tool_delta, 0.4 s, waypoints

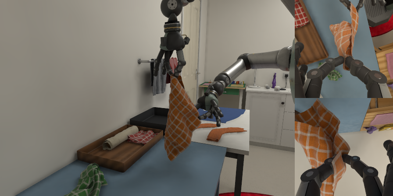R 217 239 826, -52 38 -77, 83 0 -56, 0, tips 0 -11 146, 23 77 145, 0 3 148, -23 89 140. L 99 54 775, 6 100 5, 63 0 -78, 0, tips 0 11 146, 23 -78 145, 0 -6 147, -23 -77 145. Camera 448, 0 19 98, 100 0 0

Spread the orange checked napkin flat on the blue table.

R499501501t500512494i500500500m500481490r500501499 L501499500t500488495i500500500m500518491r500500500
